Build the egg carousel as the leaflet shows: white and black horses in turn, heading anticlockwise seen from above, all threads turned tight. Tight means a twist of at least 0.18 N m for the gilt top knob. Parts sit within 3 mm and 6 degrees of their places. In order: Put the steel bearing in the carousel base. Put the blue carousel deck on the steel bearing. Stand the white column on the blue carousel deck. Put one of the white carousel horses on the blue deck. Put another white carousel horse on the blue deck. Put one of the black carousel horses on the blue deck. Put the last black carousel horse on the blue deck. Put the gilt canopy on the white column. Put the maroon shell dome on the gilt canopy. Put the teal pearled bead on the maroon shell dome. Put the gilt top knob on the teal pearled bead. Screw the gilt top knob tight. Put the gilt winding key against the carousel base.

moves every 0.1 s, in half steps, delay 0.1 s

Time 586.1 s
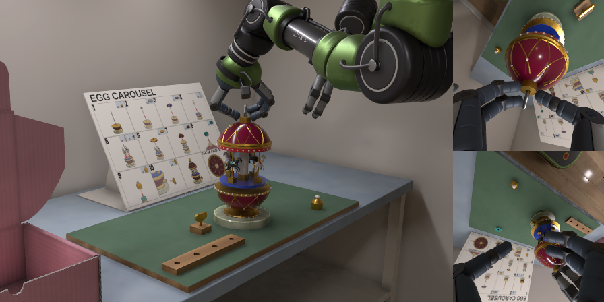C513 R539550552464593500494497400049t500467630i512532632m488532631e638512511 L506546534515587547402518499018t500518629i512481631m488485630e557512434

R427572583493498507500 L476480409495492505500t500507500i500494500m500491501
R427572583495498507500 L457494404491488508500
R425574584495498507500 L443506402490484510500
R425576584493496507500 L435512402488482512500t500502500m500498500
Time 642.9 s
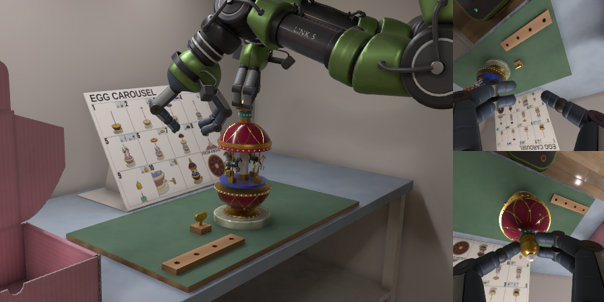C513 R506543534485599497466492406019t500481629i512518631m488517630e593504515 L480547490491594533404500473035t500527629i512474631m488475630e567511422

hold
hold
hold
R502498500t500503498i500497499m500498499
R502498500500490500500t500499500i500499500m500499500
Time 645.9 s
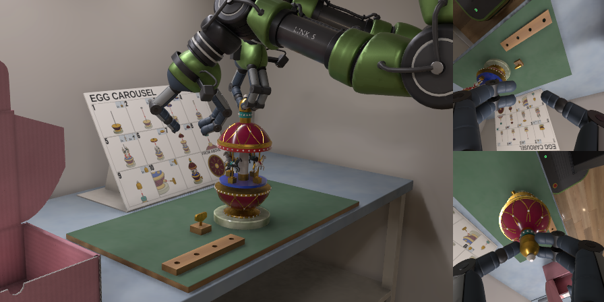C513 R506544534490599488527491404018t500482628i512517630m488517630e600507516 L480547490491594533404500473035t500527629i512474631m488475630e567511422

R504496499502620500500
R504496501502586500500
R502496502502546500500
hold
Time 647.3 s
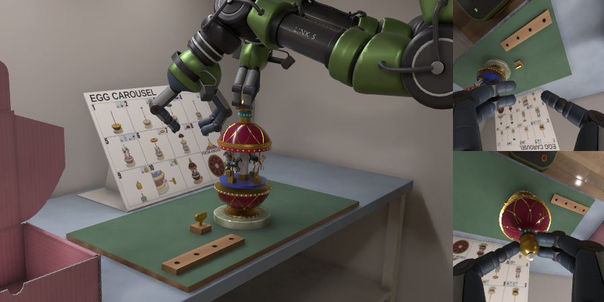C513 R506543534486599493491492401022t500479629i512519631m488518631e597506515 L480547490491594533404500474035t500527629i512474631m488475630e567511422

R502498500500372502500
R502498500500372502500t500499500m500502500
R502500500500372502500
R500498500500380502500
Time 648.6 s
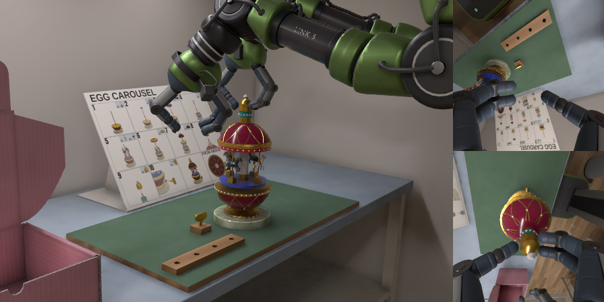C513 R506543534501599484591492459023t500479629i512520631m488520631e603508519 L480547490491594533404500473035t500527629i512474631m488475630e567511422

R504500499500504500500i500500499m500499500
R502500500500526500500t500502499i500498499m500498499
R504500501500564500500t500505497i500496498m500497498
R504498501500600500500t500507496i500495498m500495497
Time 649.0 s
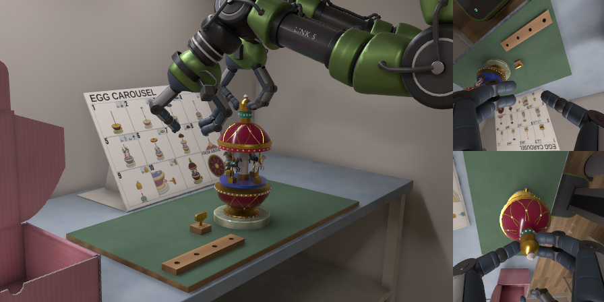C513 R506543534501599484589492455020t500481630i512518631m488518631e603508518 L480547490491594533404500473035t500527629i512474631m488475630e567511422

R504498501500620500500
R504498499502626500500i500495498m500495498
R504498499502628500500
R504498499502628500500
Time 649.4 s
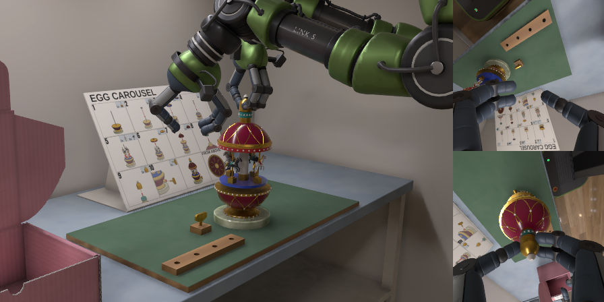C513 R506544534492599486545491411019t500482629i512518630m488517630e602507516 L480547490491594533404500473035t500527629i512474631m488475630e567511422

R504498499502628500500
R504496499502606500500
R504496499502566500500
hold
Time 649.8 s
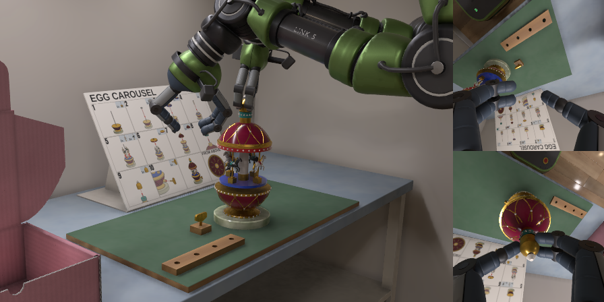C513 R506544534485599497469492405019t500482629i512518630m488517630e593504515 L480547490491594533404500473035t500527629i512474631m488475630e567511422

hold
hold
hold
Rt500505498i500496499m500497499
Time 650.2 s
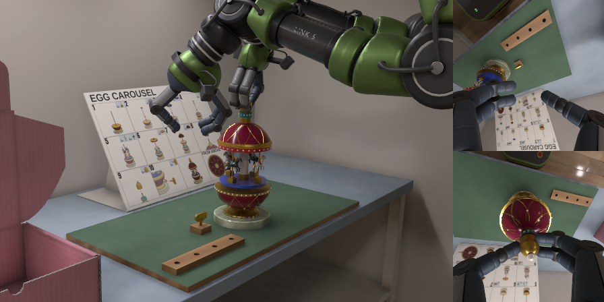C513 R506543534485599498462492408019t500482629i512518631m488517630e593504515 L480547490491594533404500473035t500527629i512474631m488475630e568511422

R502498500500490500500t500502499i500499499m500499499
R502498500500456500500t500499500i500501500m500501500
R502498500500416502500t500498500i500502500m500502500
R502498500500386502500t500497500i500504500m500503500
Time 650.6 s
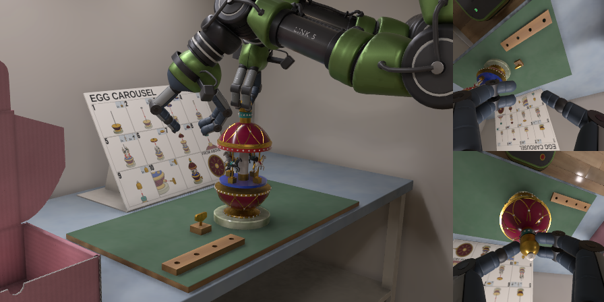C513 R506543534485599496475492403021t500480629i512518631m488518630e593504515 L480547490491594533404500473035t500527629i512474631m488475630e568511422

R502498500500376502500i500503500m500503500
R500498500500372502500
R500498500500372502500
R500498500500372502500
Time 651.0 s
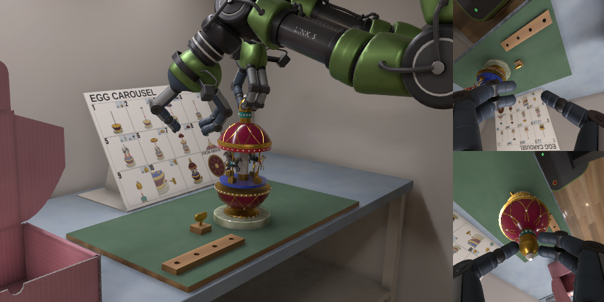C513 R506543534492599486546491412026t500478629i512521631m488521631e601507516 L480547490491594533404500473035t500527629i512474631m488475630e567511422

R500498502500380502500m500501500
R500498502501414504500
Rt500499500
R504498499500484502500
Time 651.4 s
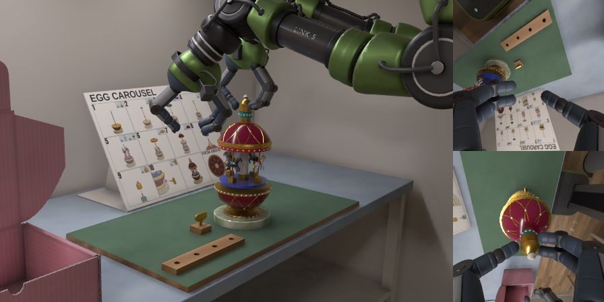C513 R506543534501599484589492456027t500478629i512522631m488522631e603508518 L480547490491594533404500473035t500527629i512474631m488475630e567511422

R504498499
hold
hold
Rt500505500i500495500m500495500
R502500500500502500500
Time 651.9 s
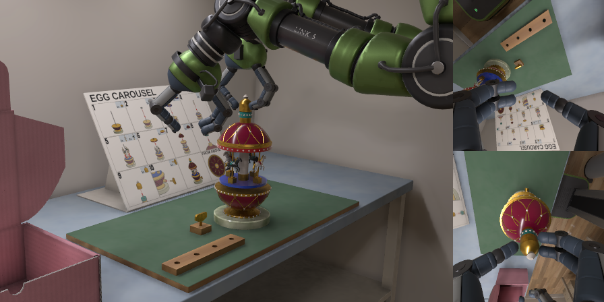C513 R506543534501599484591492459027t500477629i512521631m488522631e603508519 L480547490491594533404500473035t500527629i512474631m488475630e567511422

Ri500495500m500495500
R502498500500510500500t500500501i500499500m500499500
R504498499500544500500t500502499i500498499m500498499
R504500499500584500500t500505497i500496498m500496498
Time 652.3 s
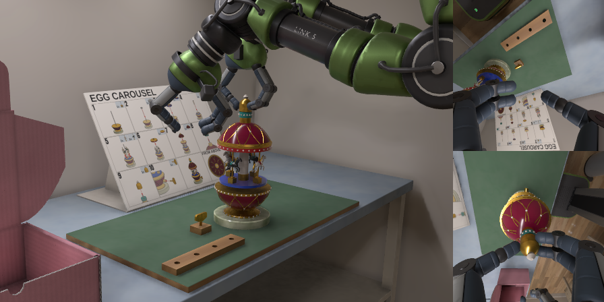C513 R506543534501599484589492455021t500480630i512518631m488518631e603508519 L480547490491594533404500473035t500527629i512474631m488475630e567511422

R504500499500612500500t500507496i500495497m500495497
R504498499500624500500
R504498499502628500500t500507497i500495498m500495498
R502498500502628500500
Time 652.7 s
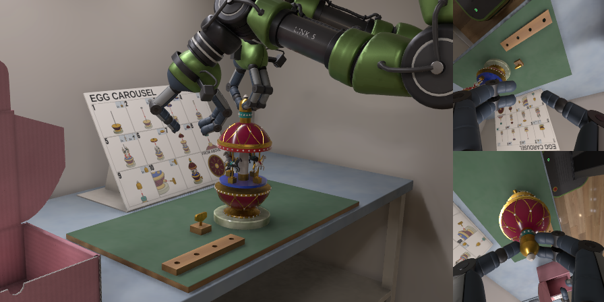C513 R506544534490599487537491407019t500481629i512517630m488517630e602507516 L480547490491594533404500473035t500527629i512474631m488475630e567511422

R504498499502628500500
R504498499502622500500
R504498499502588500500
hold
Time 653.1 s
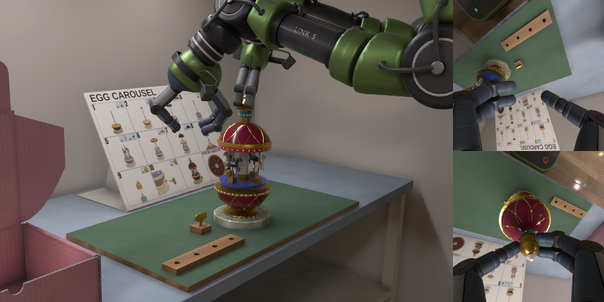C513 R506544534484599497469492405019t500481629i512518631m488517630e594504515 L480547490491594533404500473035t500527629i512474631m488475630e567511422

hold
hold
hold
Rt500505497i500496498m500497498
R502498500500492500500t500502499i500498499m500499499
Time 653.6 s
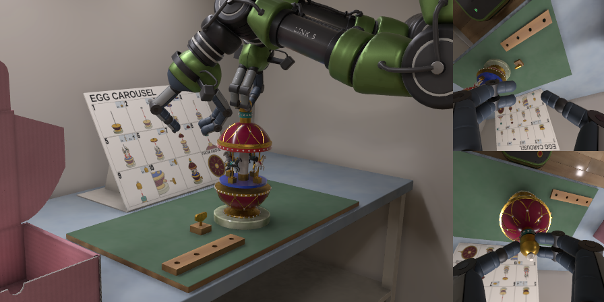C513 R506544534484599498462492408019t500481629i512518631m488517630e593504515 L480547490491594533404500473035t500527629i512474631m488475630e567511422

R502498500500456500500t500499500i500501500m500501500
R502498500500416500500t500498500i500502500m500502500
R502498500500386500500t500497500i500504500m500503500
R502498500500376500500m500503500
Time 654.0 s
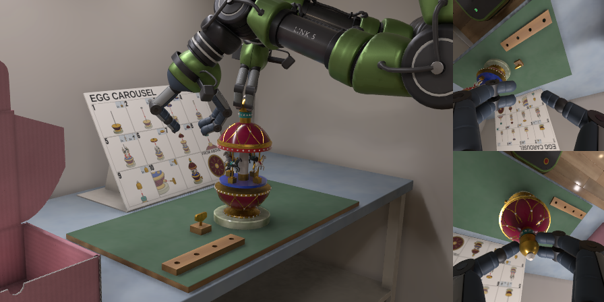C513 R506543534486599493491491401022t500479629i512519631m488519630e595505515 L480547490491594533404500473035t500527629i512474631m488475630e567511422

R500498500500372502500t500498500
R500498502500372502500
R500498500500372502500m500501500
R500498500501380504500
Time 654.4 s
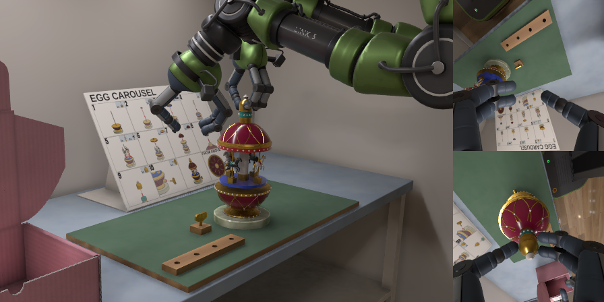C513 R506544533497599484569490428027t500477629i512522631m488521630e603507517 L480547490491594533404500473035t500527629i512474631m488475630e567511422

R500498502501414504500
hold
hold
hold
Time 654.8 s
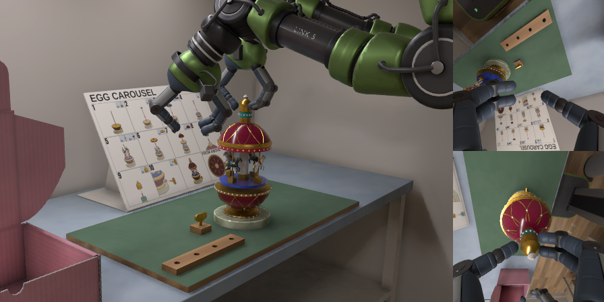C513 R506543534502599484590492458028t500477629i512522631m488522631e603508519 L480547490491594533404500473035t500527629i512474631m488475630e567511422

hold
R502498500500500500500
Rt500505500i500495500m500495500
hold
R504500499500502500500t500505500i500495500m500495500
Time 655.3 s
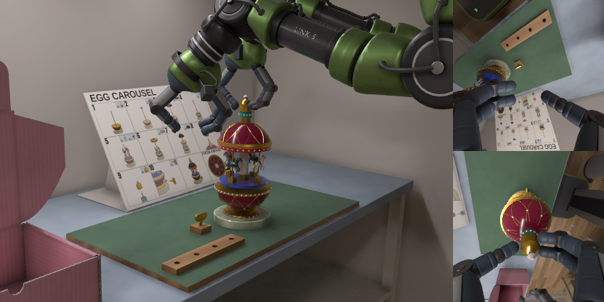C513 R506543534502599484591492459022t500480629i512519631m488519631e603508519 L480547490491594533404500473035t500527629i512474631m488475630e567511422

R504498499500504500500t500505500i500500499m500501500
R504500499500526500500t500502499i500498499m500498499
R504500499500564500500t500504497i500496498m500496498
R504500499500600500500t500506495i500494497m500494497
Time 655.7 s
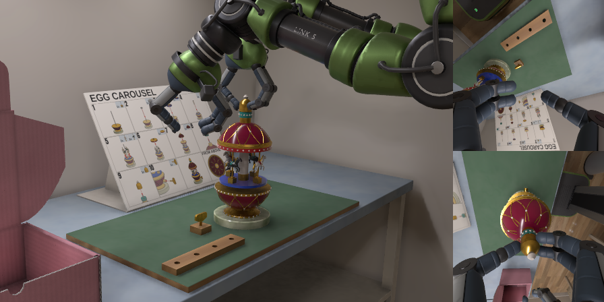C513 R506544534500599484584491446020t500482629i512518630m488518631e603508518 L480547490491594533404500473035t500527629i512474631m488475630e567511422

R504498499500620500500t500506496i500495498
R504498499502626500500t500507497i500495498m500495498
R502496500502628500500
R502496500502628500500
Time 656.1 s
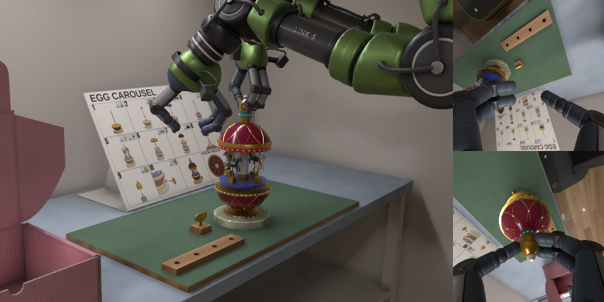C513 R506544534489599488527491404018t500482629i512517630m488517630e600507516 L480547490491594533404500473035t500527629i512474631m488475630e567511422

R504496499502628500500
R504496499502606500500
R502496500502566500500
hold
